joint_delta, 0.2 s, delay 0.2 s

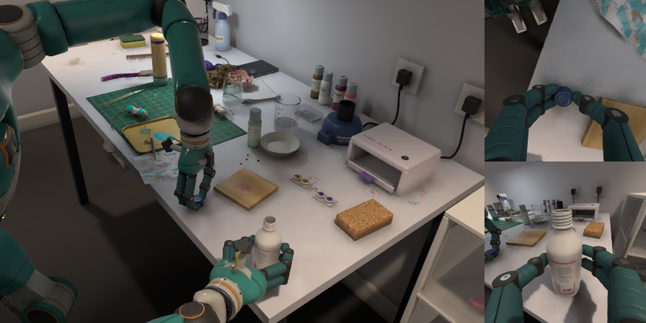R joints 71 44 -50 79 134 -27 12, 635 15 816, 34 92 -21, 94 -35 0, 43, tips 0 -30 145, 12 29 146, -12 30 146. L joints 109 68 -94 114 -93 69 138, 466 186 766, 1 0 -100, 38 93 0, 19, tips 0 18 145, 12 -18 146, -12 -19 146. Torso joints 381. Camera 649 -525 1373, -10 82 -57, 99 15 4

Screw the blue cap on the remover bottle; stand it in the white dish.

R497497501496501498496483t500510498i500493499m500491499 L503501499501505502501484t500493498i500505499m500508498 T502
